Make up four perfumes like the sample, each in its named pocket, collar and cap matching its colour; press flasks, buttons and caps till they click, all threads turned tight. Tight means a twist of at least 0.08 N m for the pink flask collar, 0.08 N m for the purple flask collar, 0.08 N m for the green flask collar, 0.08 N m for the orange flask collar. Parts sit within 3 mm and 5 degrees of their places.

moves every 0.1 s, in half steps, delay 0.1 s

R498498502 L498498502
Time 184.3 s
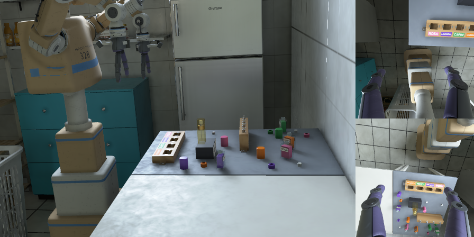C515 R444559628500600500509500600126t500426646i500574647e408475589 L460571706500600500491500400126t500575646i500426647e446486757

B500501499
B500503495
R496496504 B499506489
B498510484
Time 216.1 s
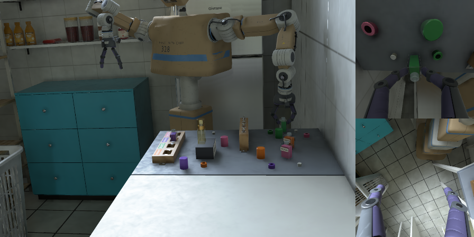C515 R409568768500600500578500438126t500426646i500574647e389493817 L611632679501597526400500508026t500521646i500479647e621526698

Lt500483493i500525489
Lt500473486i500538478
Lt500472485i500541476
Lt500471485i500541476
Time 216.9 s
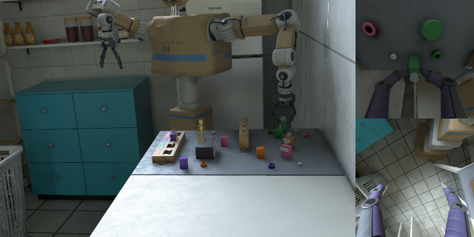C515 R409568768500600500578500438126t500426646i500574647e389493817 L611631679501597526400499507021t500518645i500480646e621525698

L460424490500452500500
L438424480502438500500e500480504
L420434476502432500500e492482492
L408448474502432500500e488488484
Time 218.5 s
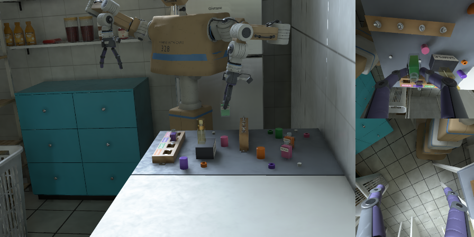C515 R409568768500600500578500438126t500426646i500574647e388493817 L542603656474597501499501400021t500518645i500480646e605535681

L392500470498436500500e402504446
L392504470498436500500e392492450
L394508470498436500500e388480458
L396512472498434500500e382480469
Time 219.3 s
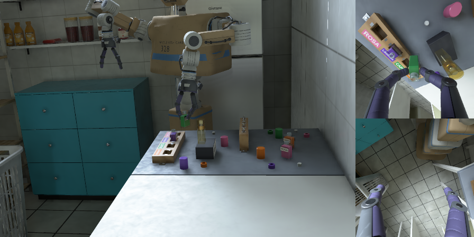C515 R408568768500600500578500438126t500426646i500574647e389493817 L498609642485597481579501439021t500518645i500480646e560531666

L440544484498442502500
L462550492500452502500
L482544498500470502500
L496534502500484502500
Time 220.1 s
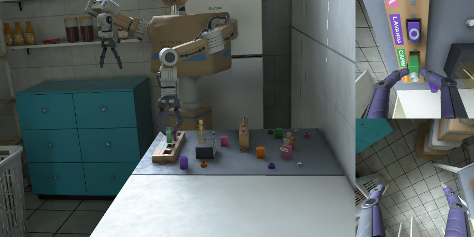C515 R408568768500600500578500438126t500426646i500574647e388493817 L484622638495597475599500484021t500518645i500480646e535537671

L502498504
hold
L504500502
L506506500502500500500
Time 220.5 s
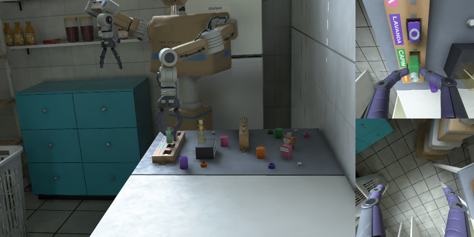C515 R408568768500600500578500438126t500426646i500574647e388493817 L484623638496597474599500484021t500518645i500480646e535537671

L508512498504500500500
L506514500
L502516502
L502520502
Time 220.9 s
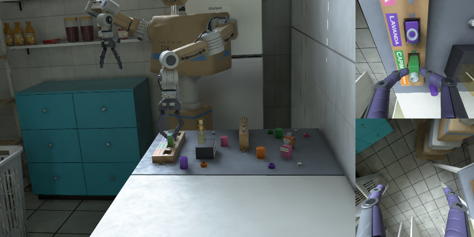C515 R408568768500600500578500438126t500426646i500574647e388493817 L485625637496597476599500484021t500518645i500480646e535539671

L502528506
L504534510
L504536512
L504528510
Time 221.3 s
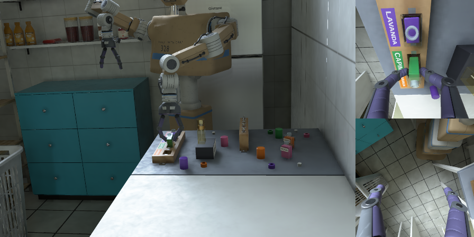C515 R408568768500600500578500438126t500426646i500574647e388493817 L484629636496597475599501484021t500518645i500481646e534541672

L504528512
L504526510
L504520510
L504510510
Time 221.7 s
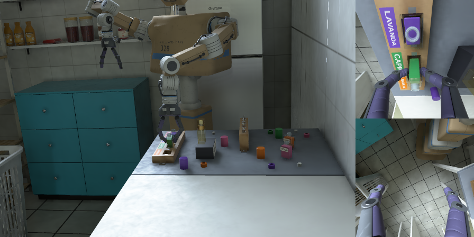C515 R408568768500600500578500438126t500426646i500574647e388493817 L484631636495597475599501484021t500519645i500481645e533542672

L506500510
L504496508
L504492508
hold
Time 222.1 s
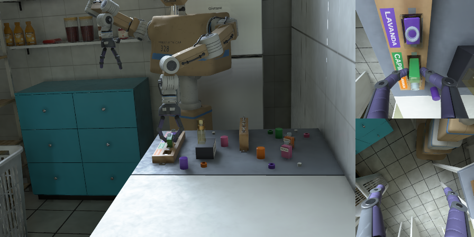C515 R408568768500600500578500438126t500426646i500574647e388493817 L484630636496597476599500484021t500519645i500481645e534542672

hold
hold
hold
L504484506
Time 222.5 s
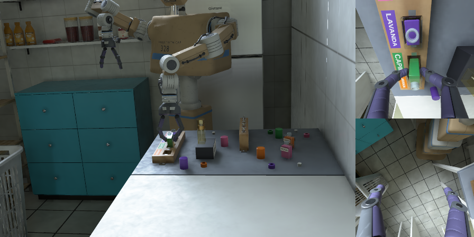C515 R408568768500600500578500438126t500426646i500574647e388493818 L485630637496597476599500484021t500519645i500481645e534541672

L504470506
L502464502
L502468502
L502478502
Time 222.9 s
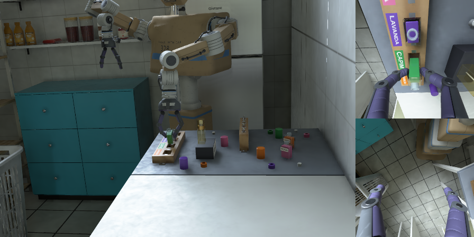C515 R408568768500600500578500438126t500426646i500574647e388493817 L485625637496597476599500484021t500519645i500481645e535539671

hold
hold
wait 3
L504496502
L506496504
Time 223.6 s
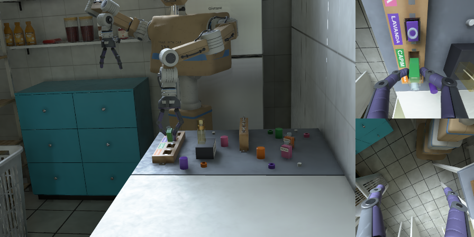C515 R408568768500600500578500438126t500426646i500574647e388493817 L485623637496597476599500484021t500519645i500481645e535538671

hold
hold
L502498502
hold
L502498504494500502500
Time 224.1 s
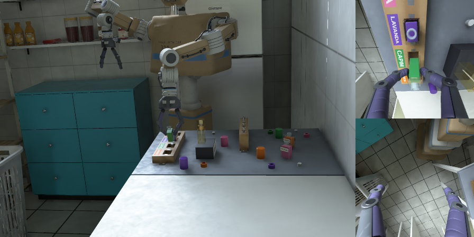C515 R408568768500600500578500438126t500426646i500574647e388493817 L485623637496597476599500484021t500519645i500481645e536538671

L502498506482500504500
L504496506474500506500e514502494
L502496508472500506500
L502496508474498506500
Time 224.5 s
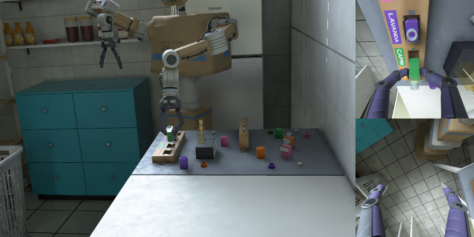C515 R408568768500600500578500438126t500426646i500574647e388493818 L485623637493593463599501484021t500519645i500481645e539538670

L500498508474498506500
L500504506480500504500
L502510504
L502514502
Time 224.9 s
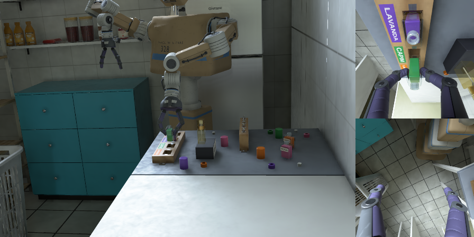C515 R408568768500600500578500438126t500426646i500574647e388493817 L485624638490586449599502484021t500519645i500481645e540540669

L502516502
L502512502
hold
hold
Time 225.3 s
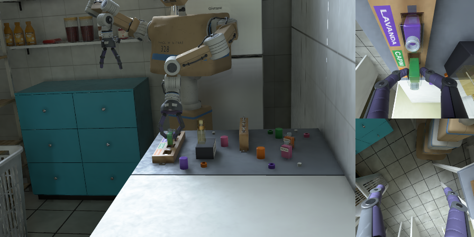C515 R408568768500600500578500438126t500426646i500574647e388493817 L485627638490586449599502484021t500519645i500481645e540542670

hold
L502496504496500500500
L502498506494500502500
L502502504
L502506502
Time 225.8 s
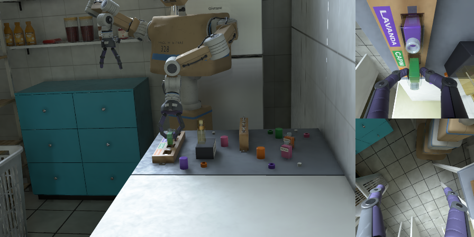C515 R408568768500600500578500438126t500426646i500574647e388493817 L485627639490584447599502484021t500519645i500481645e540543670

L502508502
L502508502
L502504502
hold
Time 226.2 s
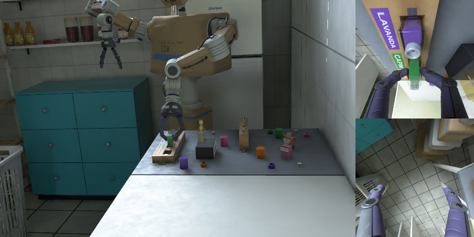C515 R408568768500600500578500438126t500426646i500574647e388493817 L485629638490584447599502484021t500519645i500481645e540544670

hold
L502508502
L502518502
L502524502
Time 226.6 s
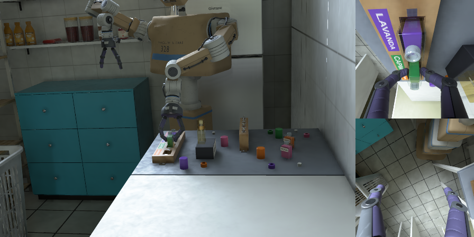C515 R408568768500600500578500438126t500426646i500574647e388493817 L485631639490584447599502484021t500519645i500481645e540545670

L502522502
L502518502
L502520502
L502522502
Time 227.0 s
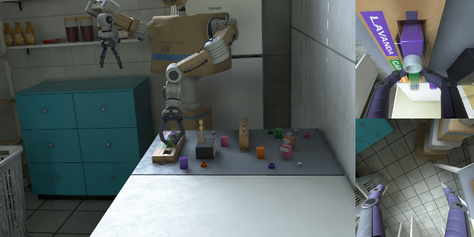C515 R408568768500600499578500438126t500426646i500574647e388493817 L485634638490583446599502484021t500519645i500481645e539547671

L502520502
L502512502
L504502502
L504496502
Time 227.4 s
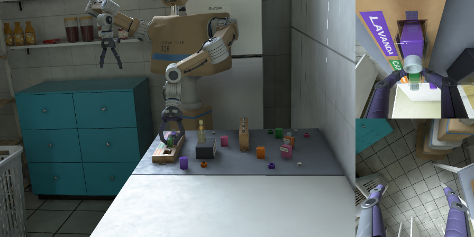C515 R408568768500600500578500438126t500426646i500574647e388493817 L485634638490584446599501484021t500519645i500481645e538547671

L502490504
L502490504
hold
hold
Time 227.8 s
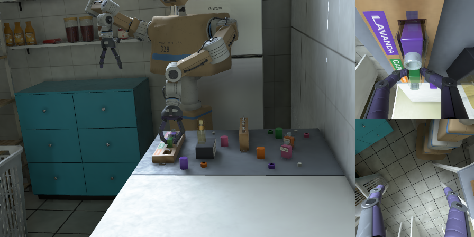C515 R408568768500600500578500438126t500426646i500574647e389493817 L485633638490584447599502484021t500519645i500481645e539547671

hold
hold
Lt500485494i500522491
Lt500499500i500501500
Lt500502500i500498500
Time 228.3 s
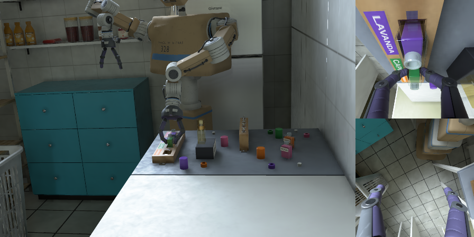C515 R408568768500600500578500438126t500426646i500574647e388493817 L485633639490584447599502484022t500519646i500481646e539546671

Lt500504500i500497500
Lt500504500i500497500
hold
Lt500502500i500498500
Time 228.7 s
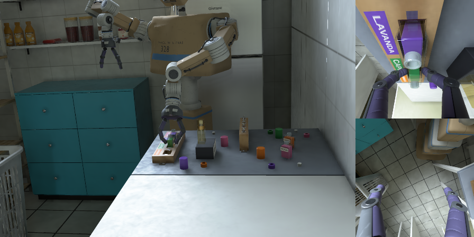C515 R408568768500600500578500438126t500426646i500574647e388493817 L485633639490584447599502484031t500524646i500477646e539546671

Lt500502500i500498500
L502496500
L502490498i500498500
L502484498t500501500
L502484498
L502488498
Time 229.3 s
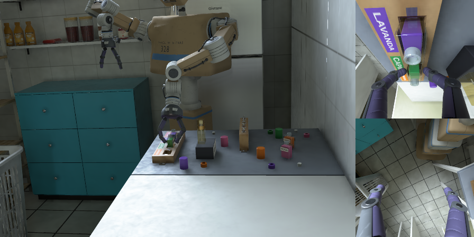C515 R408568768500600500578500438126t500426646i500574647e388493817 L485631638490584447599502484035t500526646i500474646e540546670

L502492500
hold
hold
hold
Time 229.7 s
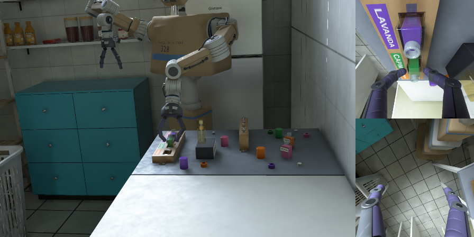C515 R408568768500600500578500438126t500426646i500574647e388493817 L485630638490584447599502484036t500527646i500474646e540545670

L500498502
Lt500495500i500504500
hold
Lt500495500
Lt500495500i500504500
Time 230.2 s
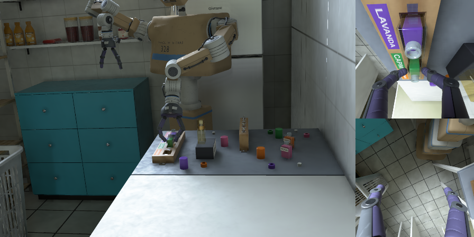C515 R408568768500600500578500438126t500426646i500574647e388493817 L484630638490584447599502484029t500522646i500477646e540545670

L502498502t500495500i500504500
Lt500501500
Lt500494498i500508498
Lt500482492i500524490
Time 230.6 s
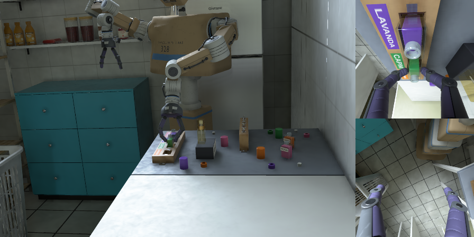C515 R408568768500600500578500438126t500426646i500574647e388493817 L484630638490584447599502484026t500521646i500479646e540545670

Lt500472486i500536480
Lt500471485i500539477
Lt500471485i500539477
Lt500472486
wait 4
L502504502e492498502
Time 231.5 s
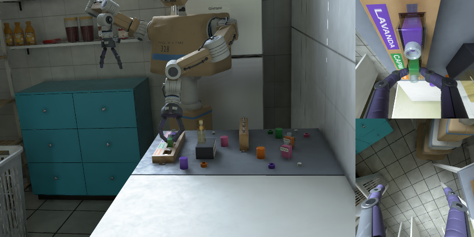C515 R408568768500600500578500438126t500426646i500574647e388493817 L485630638490584447599502484021t500518645i500481646e540545670

L502512502
L502518502
L502522504
L502522504
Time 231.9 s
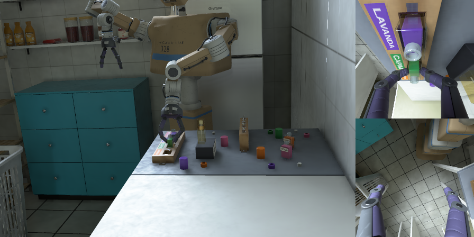C515 R408568768500600500578500438126t500426646i500574647e388493817 L484631637490584446599502484021t500518645i500481645e539545670

L502518504
L502508504
L502498504
L502492504
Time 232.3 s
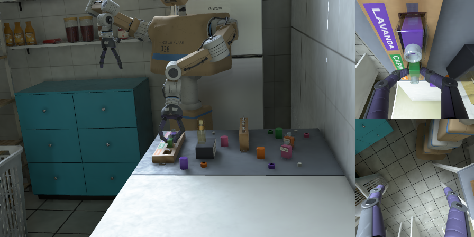C515 R408568768500600500578500438126t500426646i500574647e388493817 L484631637490584446599502484021t500519645i500481645e539545671

L502488504
L502488504
hold
hold
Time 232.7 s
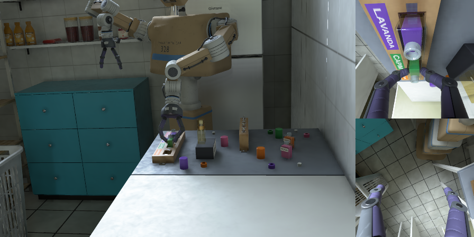C515 R408568768500600500578500438126t500426646i500574647e389493817 L485631637490584447599502484021t500519645i500481645e539544670

L502492504t500484494i500521492
Lt500500499i500501500
L502494504t500502500i500498500
Lt500504500i500497500
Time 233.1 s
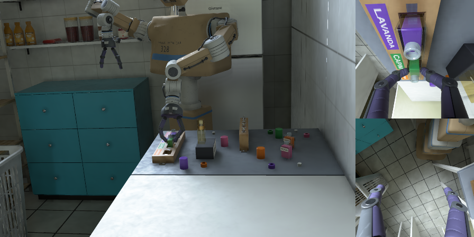C515 R408568768500600500578500438126t500426646i500574647e389493818 L485630637489584447599502484024t500521646i500480646e540544670

Lt500505500i500495500
Lt500506500i500494500
Lt500504500i500496500
L502494502
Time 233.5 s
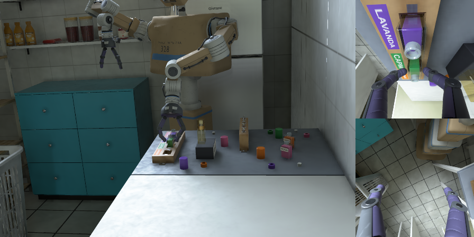C515 R408568768500600500578500438126t500426646i500574647e388493818 L485630638490584447599502484036t500527646i500474646e539544670

L502474502
L506454502502504498500i500499501
L526440506510524496500
L550438510520546494500
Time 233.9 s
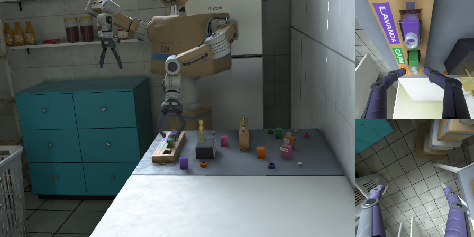C515 R408568768500600500578500438126t500426646i500574647e388493817 L485624638489585448598502481038t500528646i500473646e541542669

L578448512526556490500
L598460516526560488500
L604472516524560486500
L604478514522556484500
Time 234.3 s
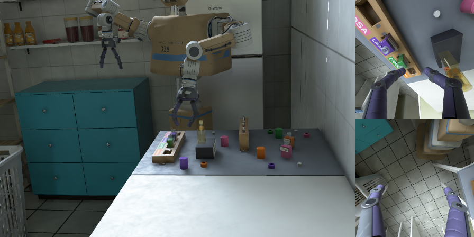C515 R409568768500600500578500438126t500426646i500574647e388493818 L502615641479593469583501445039t500528646i500473647e564533666

Re500500498 L606482510520554482500e570476514
L608486508518554480500e554476516
L608488506516552478500
L606490502514552478500
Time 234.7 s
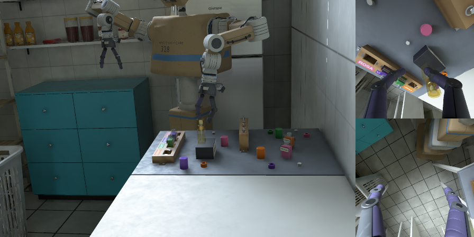C515 R409568768500600500578500438126t500426646i500574647e389493818 L524612643483598489556501417039t500528646i500473647e582528669

L604492498510552478500e520480510
L604496494508550476500e512474506
L606494490506550474500e506476504
L606496488504552474500e506480504
